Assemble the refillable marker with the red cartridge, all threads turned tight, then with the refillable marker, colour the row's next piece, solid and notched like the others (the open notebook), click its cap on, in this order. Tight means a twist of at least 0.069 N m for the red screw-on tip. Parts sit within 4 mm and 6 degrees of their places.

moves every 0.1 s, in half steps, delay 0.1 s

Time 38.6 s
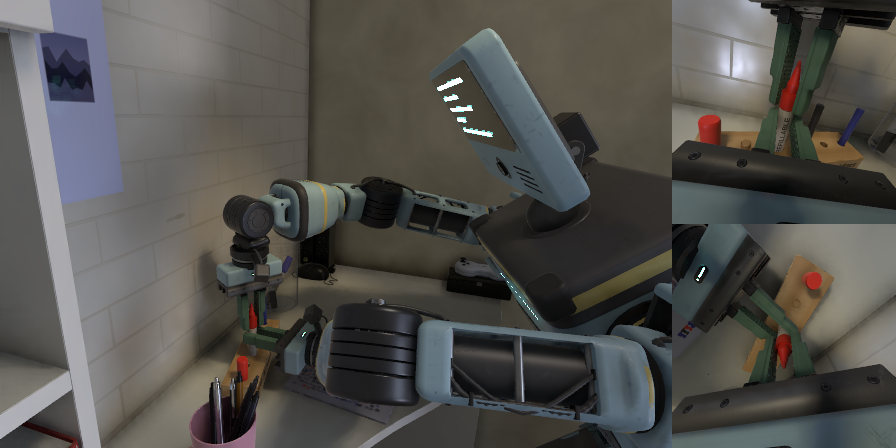C516 R461605419500600501421501439019e523551464 L459610422406500534534502594017e510564340

R500500500500580500500e500492500
R500500500500598500500
R500500500502606500500
R500500500500608500500e502492496
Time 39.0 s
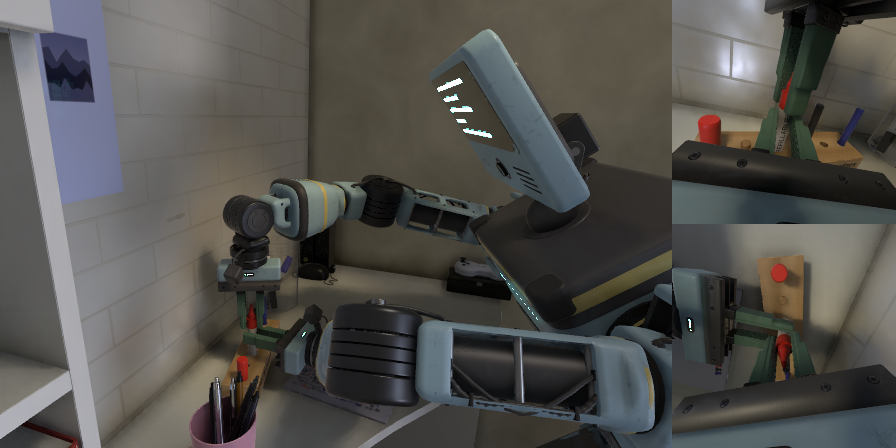C516 R461605419500600500400500496019e523550464 L459610422406500534534502594017e510564340

R500500500500608500500
R500500500500608500500
R500500500500606500500e502488496
R502500500500608500500
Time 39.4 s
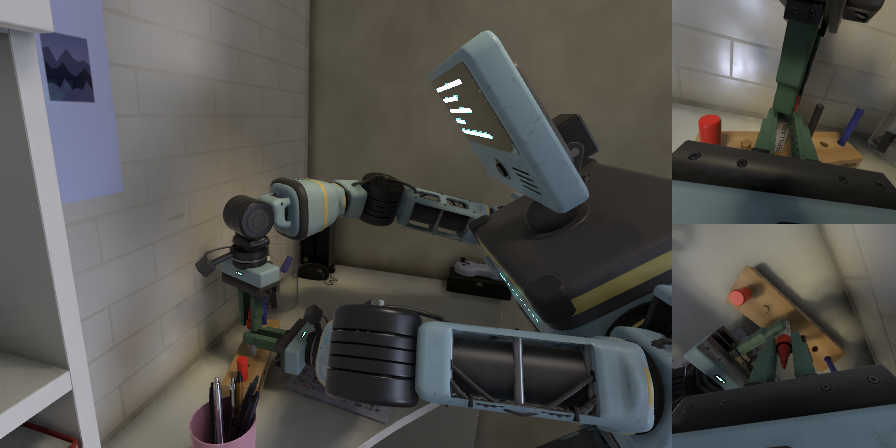C516 R461605419500600500421500561019e524549464 L459610422406500534534502594017e510564339

R502500500500608500500
R502500500500608500500
R500500500500608498500e504490494
R500500498500608498500
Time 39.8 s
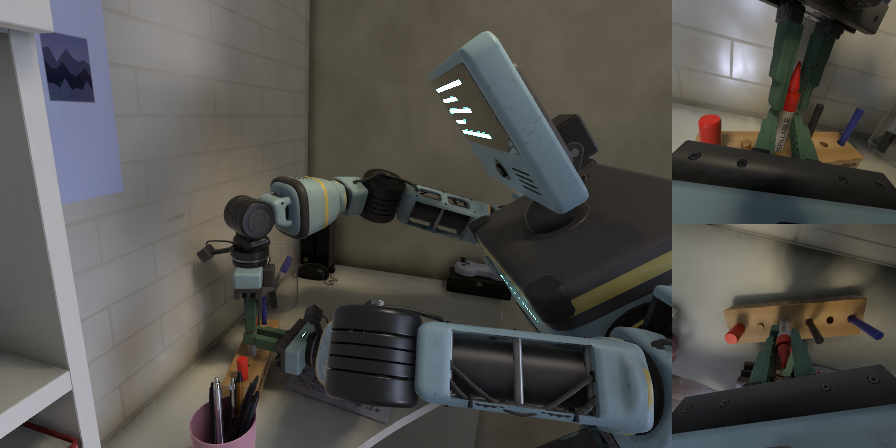C516 R461605419500600500498500600019e524547463 L459610422406500534534502594017e510564339

R502500498500608500500
R502500498500606500500e502488494
R502500498500606500500
R500500498500608500500
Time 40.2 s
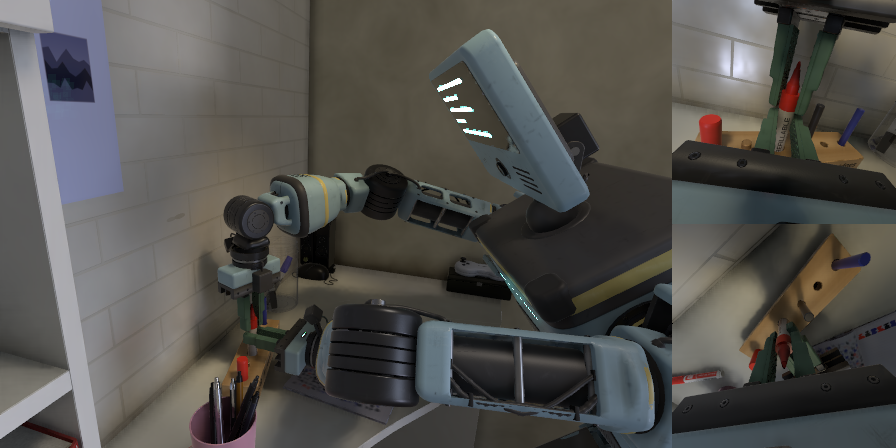C516 R461605419500600501562499578019e524545462 L459610421406500534534502594017e510564339

R500500498498608500500e500492494
R500500498498608500500
R502498498500608500500e502488492
R500498498500606500500
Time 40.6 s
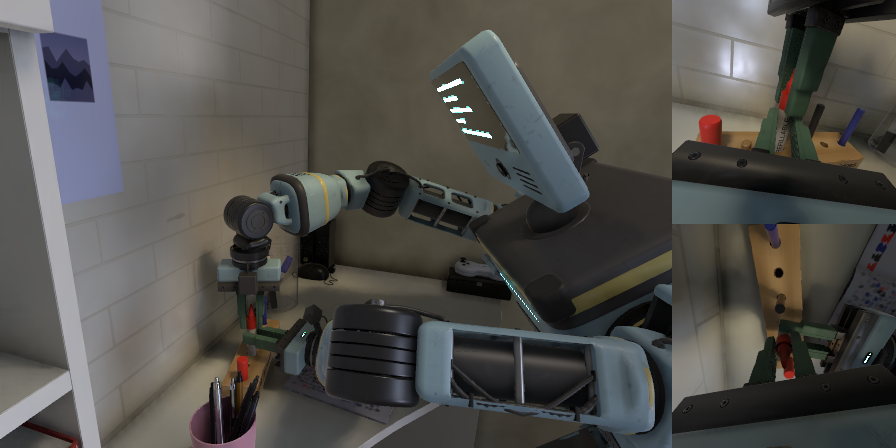C516 R461605419500600501600500500019e525543461 L459610421406500534534502594018e510564339

R500498498500594500500e504488492
R498500498498578500500
R498500498500548502500
hold
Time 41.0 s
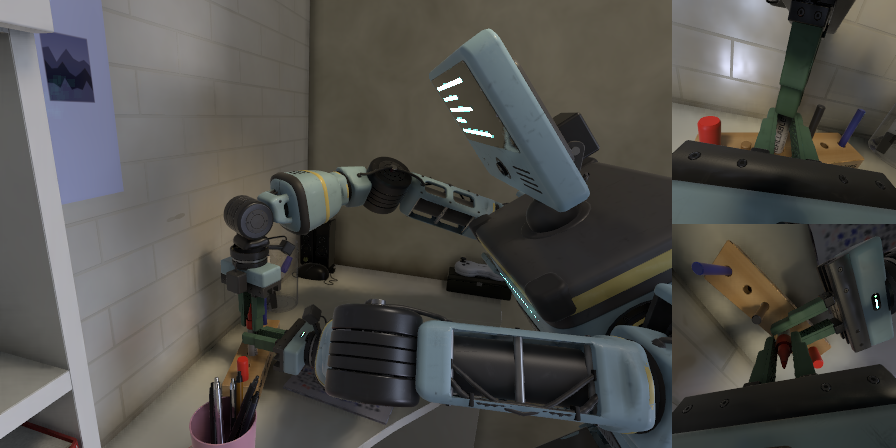C516 R461605419501600501581500441019e526541460 L459610421406500534534501594018e510564339

hold
R498498500498500500500
hold
R498498500500500500517 L502500502500500500490
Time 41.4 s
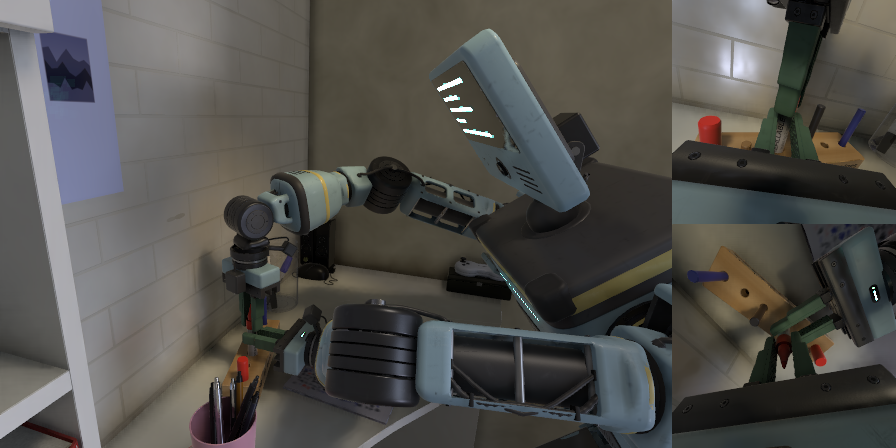C516 R461605419501600501579500438019e526541459 L459610421406500534534502594017e510564339

hold
R500500498
hold
R500498500
R500478502
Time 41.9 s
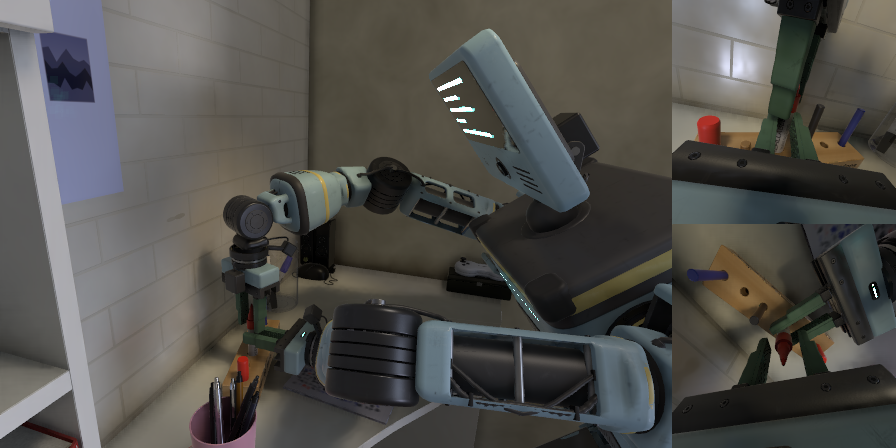C516 R461605419500600501579500438036e525541459 L459610422406500534534502594017e510564340

R500454502
R500432496498492502500
R503424488498478504500e511466486
R502444466498444508500e511474482
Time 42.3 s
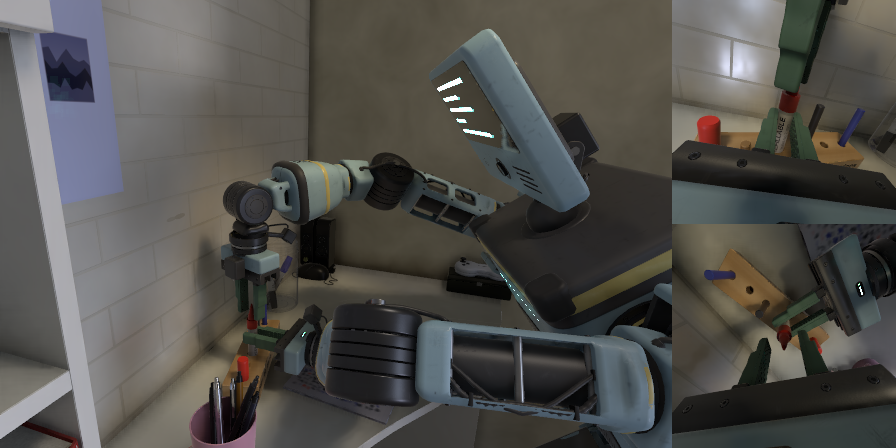C516 R461597419500600500580500440036e527538459 L459610422406500534534502594017e510564340

R500474444497410512500e505492484
R501492434499392516500e499500486 L500496500
R501496432501386518500e501502486 L500490500
R501496430505386520500e499506482 L500478500
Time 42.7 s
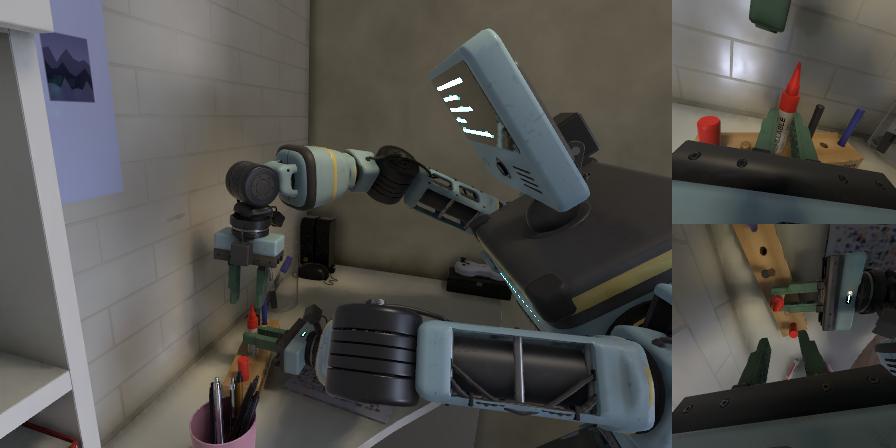C516 R461589409493600497600507493036e528534455 L459609422406500534534502594017e510564340

R501494432507388522500e497506482 L500472500
R501500442509388522500e498506490 L502468502
R500508454511394523500e498506498 L502468502502500500500
R501506470507432514500 L508470498512502497500
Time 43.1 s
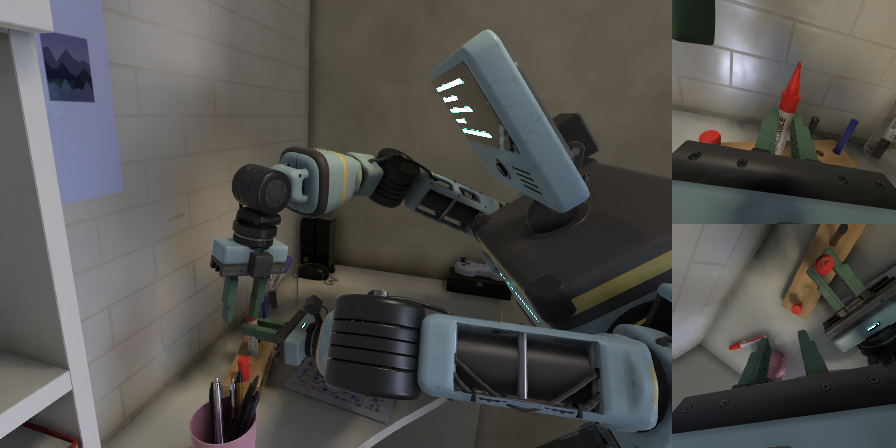C516 R461588395482598491569519569036e527536452 L459604422406500534534502594017e510560338

R501496484 L518472495526504491500
R500496492500496502500 L539480488553510480500e496516450
R500498494500496502500 L557490484581514470500e497540436
R500506500502486504500 L562496495596516460500e501566438
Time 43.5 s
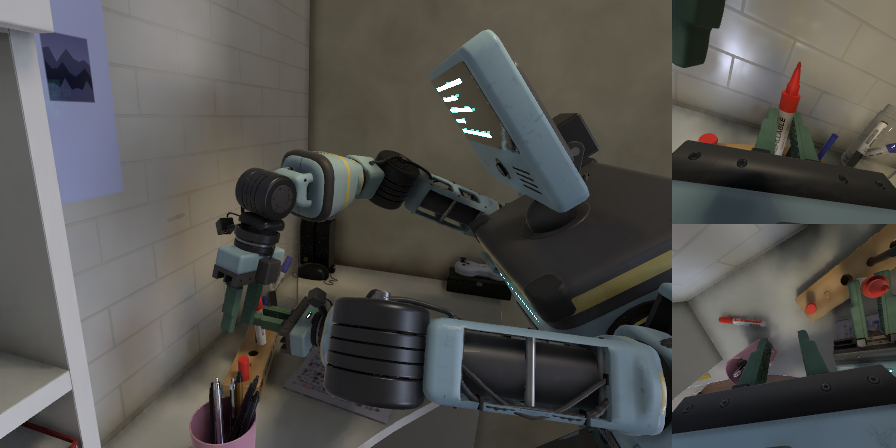C516 R461588390479597488544520588036e527536451 L464598421407501537536479591017e509560332

R498514506504474506500 L560496511598516454500e504576452
R497524514506466506500 L553504530594514448500e507584476
R499526514508462508500 L548508546593514442500e510586494
R499524514508460510500 L544506552591512438500e514586507
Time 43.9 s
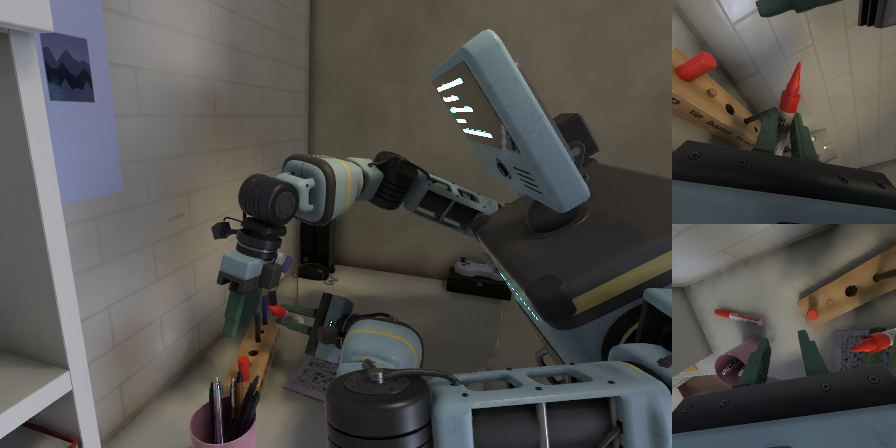C516 R461591391477597487527519594036e527537454 L477598422413503548524416549017e510575322

R499526512508460508500 L548508552589512436500e519590513
R499526512510460508500 L548508552585508434500e523588519
R499526512510460510500 L546508552583506432500e529588527
R499526514510460510500 L548510554579504427500e533584533
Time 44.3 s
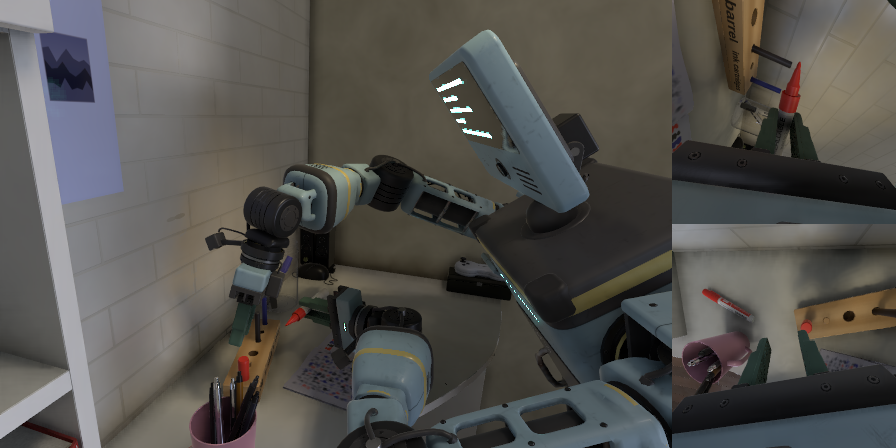C516 R461597394475596486497514599036e526540459 L487599433420510559478403486017e514594324

R499524514508462510500 L548514554571502423500e536578542
R499522512508464508500 L544516554553500424500e532558551
R500520510508468508500 L542520552533498425500e525538559
R500518508508474506500 L542524552517494425500e519518573
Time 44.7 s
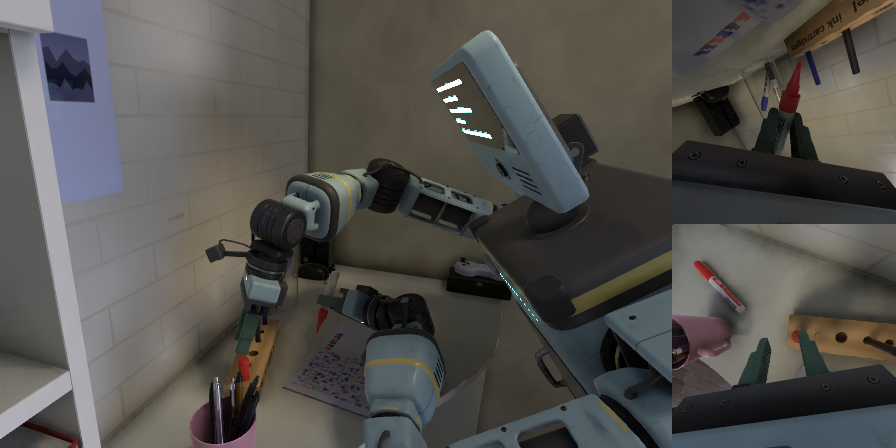C516 R461602396472595484468506595036e526542464 L497602444429521567434447447017e521610333

R500514508506480506500 L542528552505490424500e518506583
R500510506504484504500 L538526546499490436500e517498577
R500508504502488502500 L530518535496492452500
R500506500502494502500 L517510517495494472500
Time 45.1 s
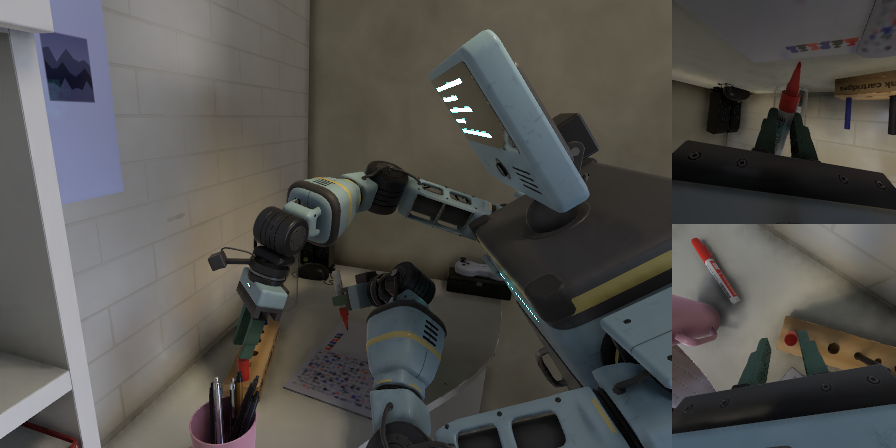C516 R461605398471594484454501589036e525543466 L504606454443548566421488440017e525612349

L506504504498498490500
hold
L498500500
hold
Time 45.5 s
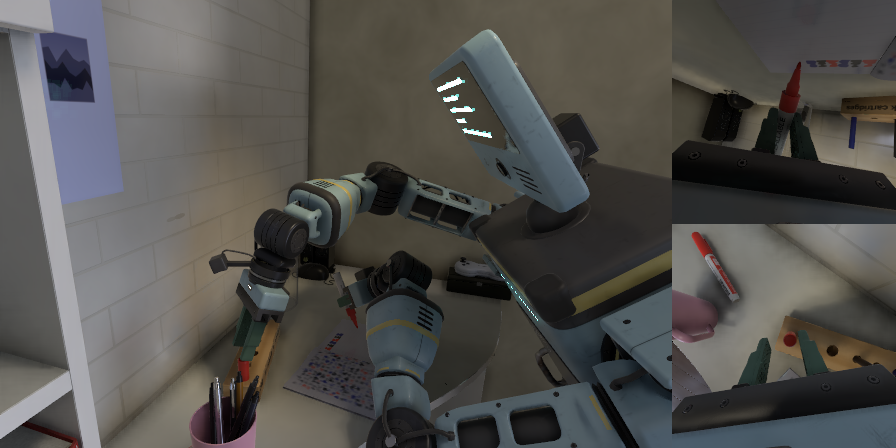C516 R461606398470594484450499587036e525544467 L508608457450559563422500438017e526612354

L492502506506500504500
L483506511512500509500
L477510513515500513500
L477508515517500515500
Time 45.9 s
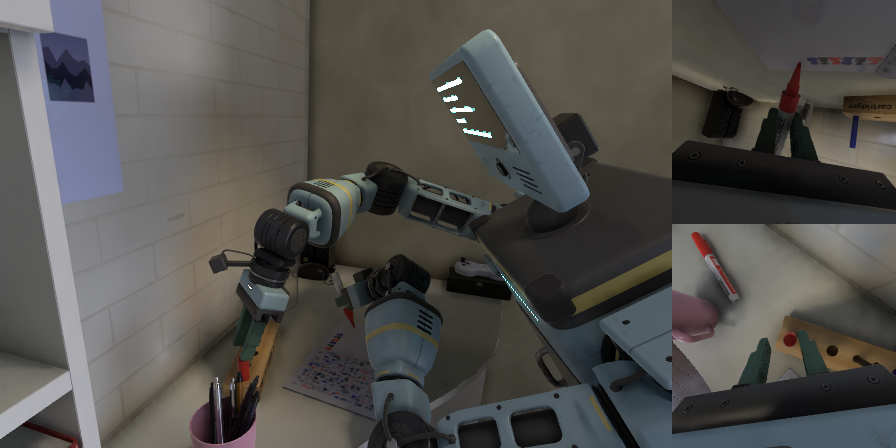C516 R461605398470594484450499587036e525544467 L506609458448555566422500438017e527613353

L479510513515500515500
L484508509512500511500
L490508506508500506500
L496510502
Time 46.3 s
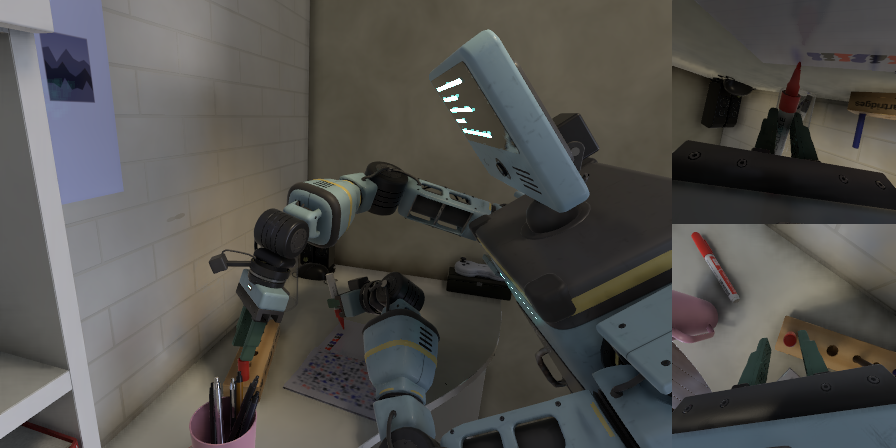C516 R461605398470594484450499587036e525544467 L502610461444543571422500438017e529617350

L500510500
L500510500
L500508500
hold
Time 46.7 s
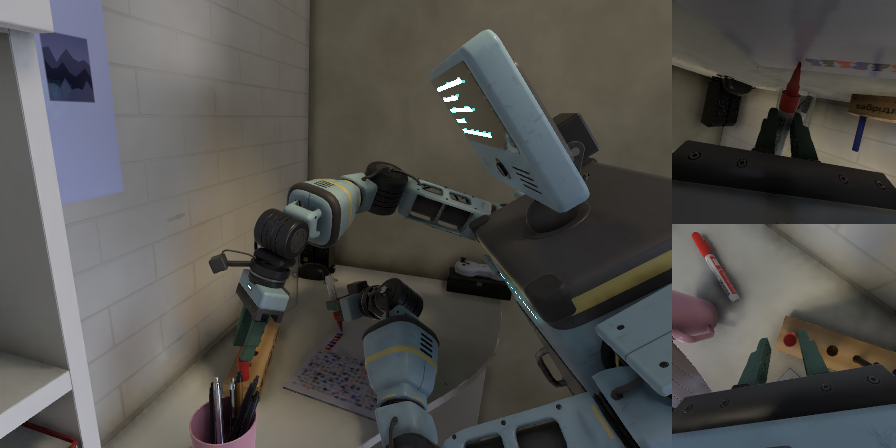C516 R461605398470594484450499587036e525544467 L501612462443540572422500438017e530619350

hold
L496504500
L494502502
L490500498
L488500495
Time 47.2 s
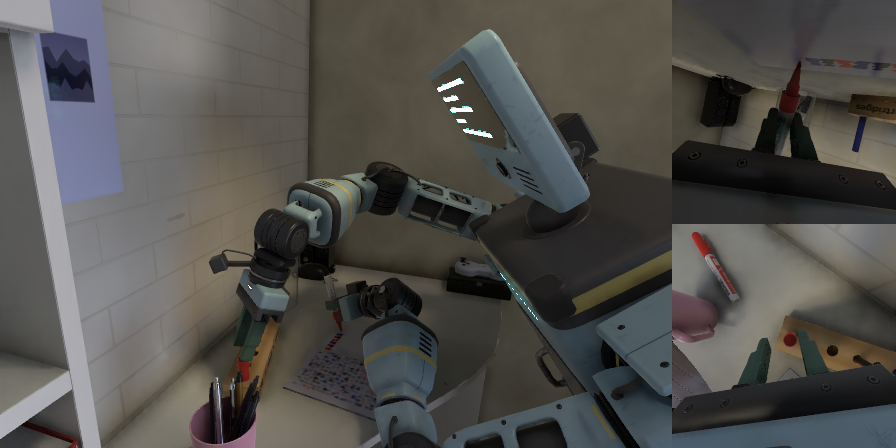C516 R461606398470594484450499587036e525544467 L500612462443541572422500438017e530619350

L494500500
L500500506
L506500510
L506500510
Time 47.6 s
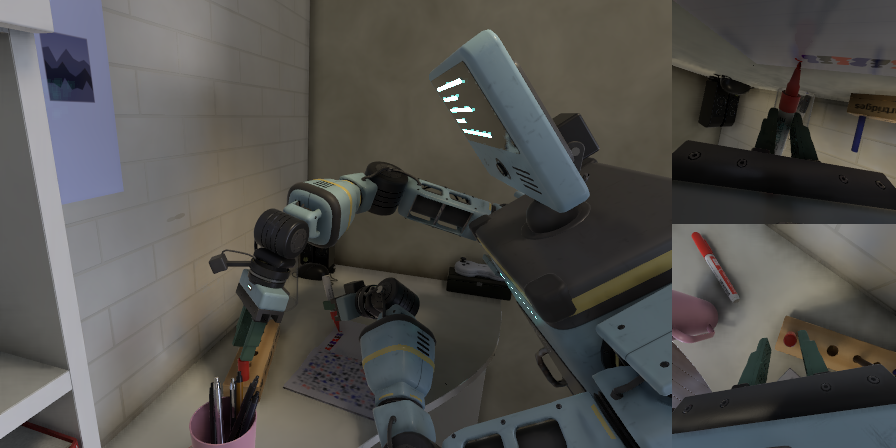C516 R461605398470594484450499587036e525544467 L499612462443541572422500438017e530618350

hold
L502500502
L500500496
L498500492
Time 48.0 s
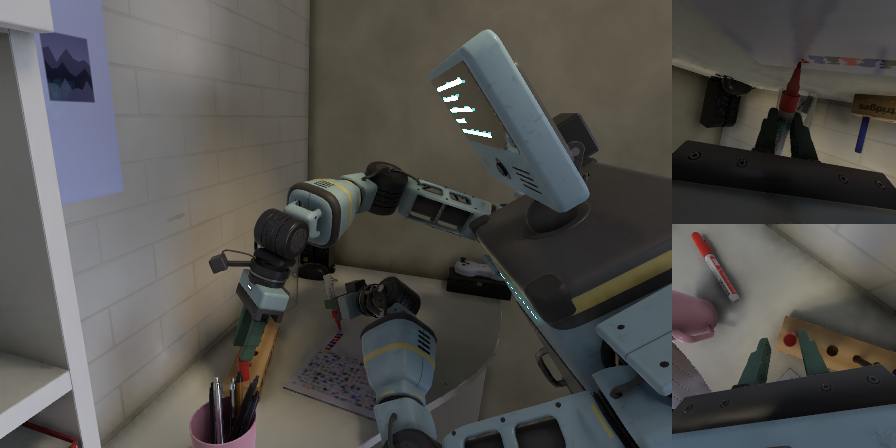C516 R461605398470594484450499587036e525544467 L500612463443540572422500438017e530618351

L495500488
L494500490
L498500494
L504500500
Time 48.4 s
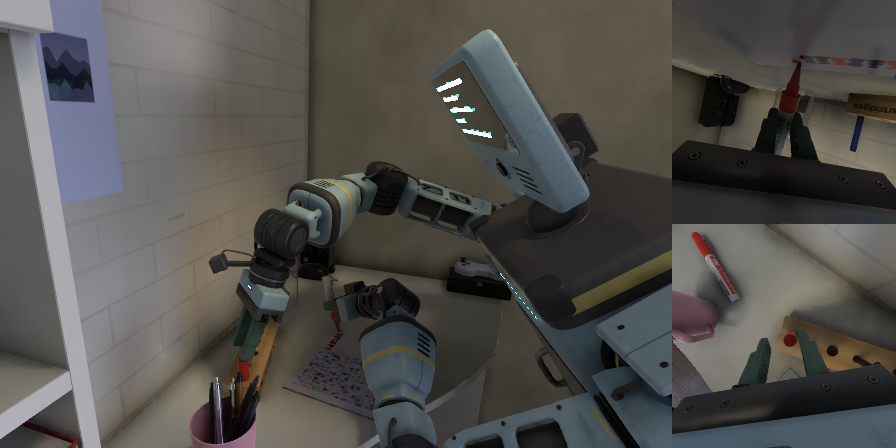C516 R461605398470594484450499587036e525544467 L499612461443540572422500438017e530619349

L506500506e496496504
L506500510
L504500506
hold
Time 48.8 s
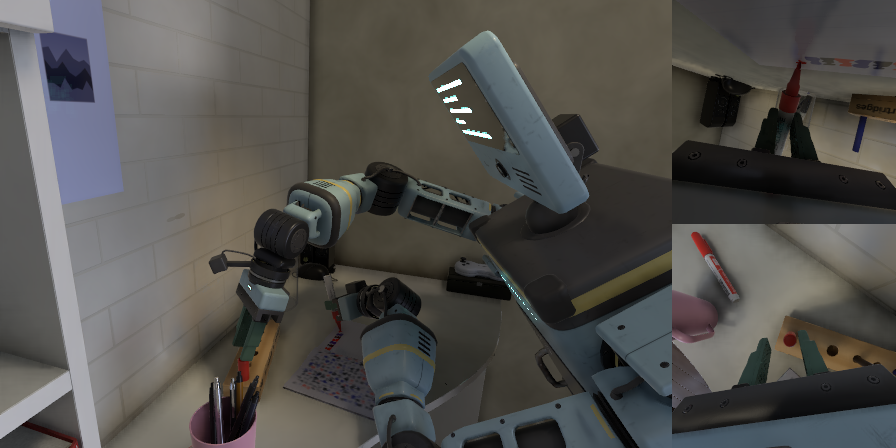C516 R461606398470594484450499587036e525544467 L500612462443541572422500438017e529618350

L500500494
L496500490
L496500492
L500500496
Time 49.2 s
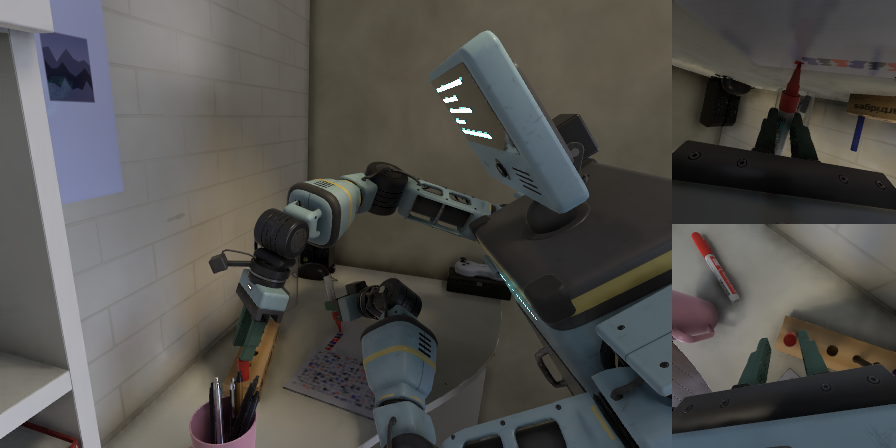C516 R461605398470594484450499587036e525544467 L500612461443540572422500438017e529618349

L504500502
L504502506
L504502508
L504500506
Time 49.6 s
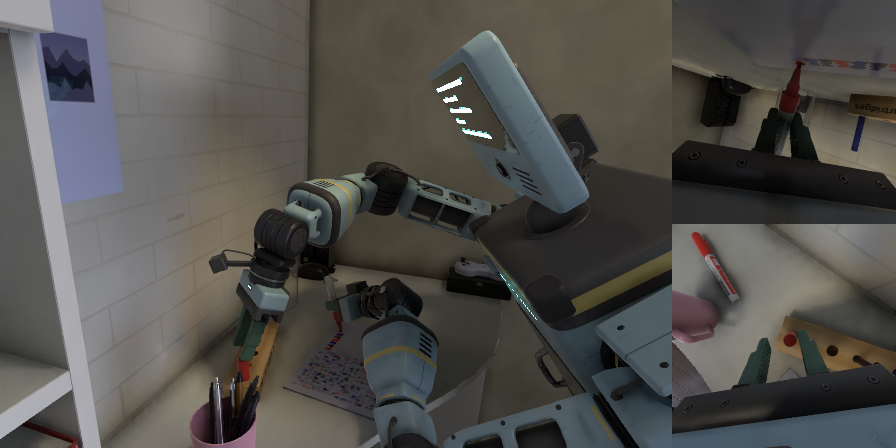C516 R461605398470594484450499587036e525544467 L501612461443540572422500438017e529619349

L504500506
L504500506
hold
hold
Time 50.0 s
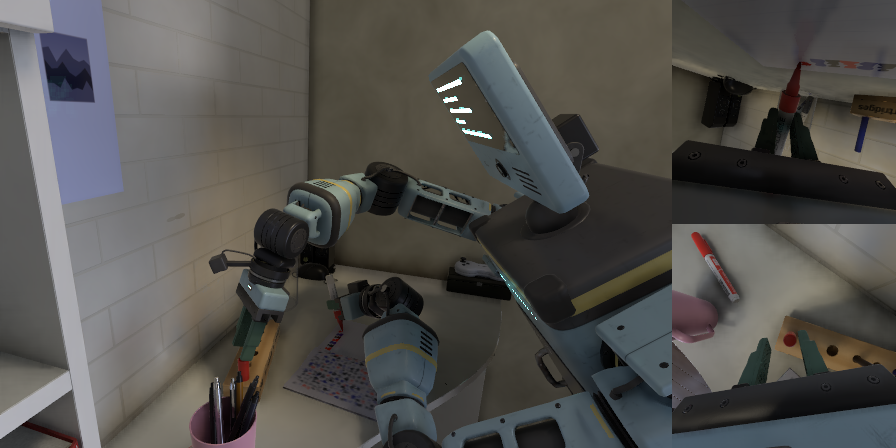C516 R461605398470594484450499587036e525544467 L501612463443541572422500438017e530618351

hold
L498500496
L496500490
L495500488
L494500490
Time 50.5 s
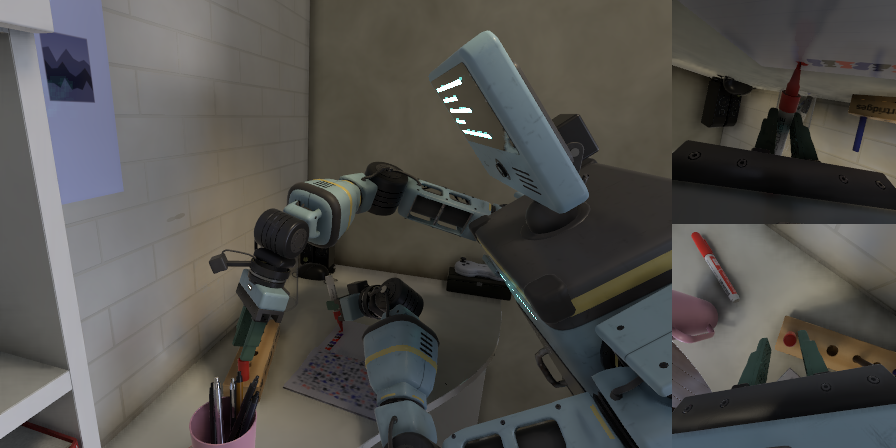C516 R461605398470594484450499587036e525544467 L501612461443541572422500438017e530619350

L498500494
hold
L504500502
L506500508
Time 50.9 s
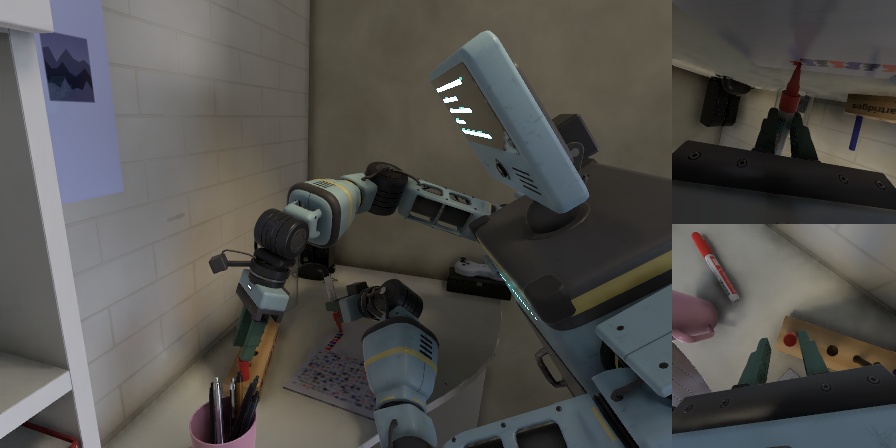C516 R461605398470594484450499587036e525544467 L501612460443540572422500438017e530619349

L505500512
L506502510
L504502506
L504502502
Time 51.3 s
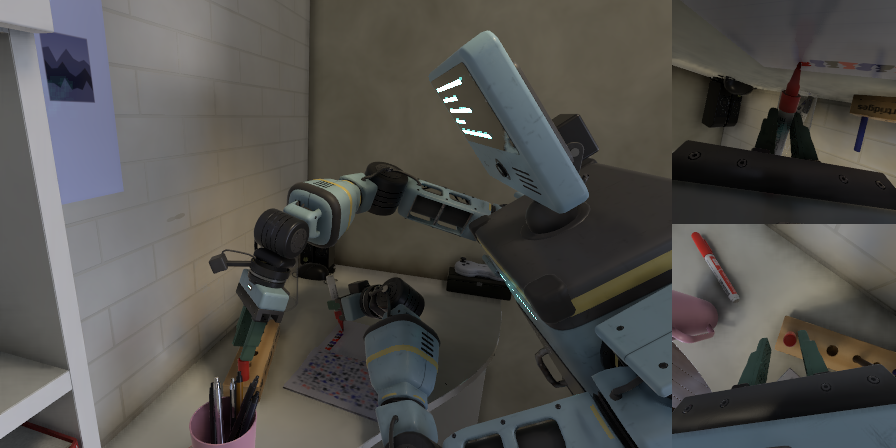C516 R461605398470594484450499587036e525544467 L502612462443540572422500438017e530619350

L500500496
L498500492
L495500488
L495500488
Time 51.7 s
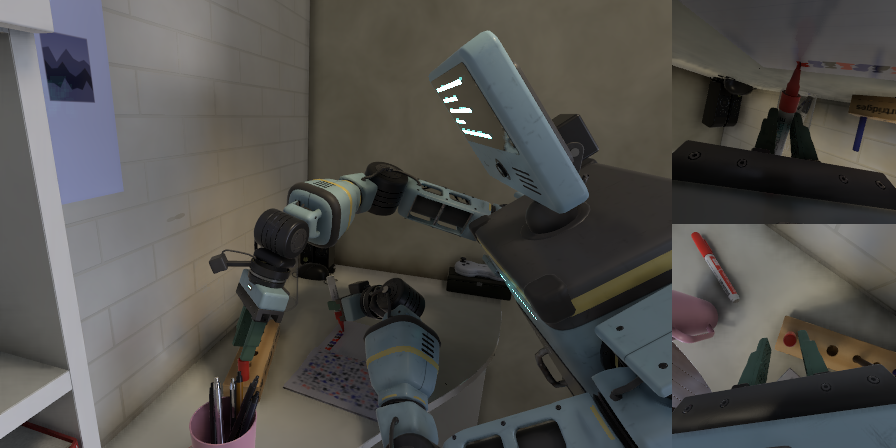C516 R461606398470594484450499587036e525544467 L502612461443541572422500438017e530619350

L496500492
L500500496
L504500504
L506500510
